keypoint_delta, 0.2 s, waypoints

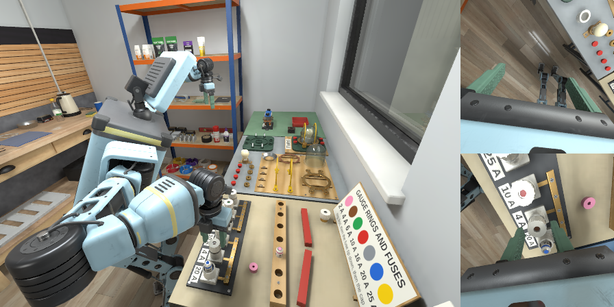R -78 522 431, 0 100 0, 94 0 -34, 47. L -137 304 1190, 0 100 0, 37 0 -93, 110. Base. Camera 1461, -3 47 88, 100 6 0

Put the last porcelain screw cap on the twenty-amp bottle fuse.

R518479506497500491502500509 L500500500 B500500500
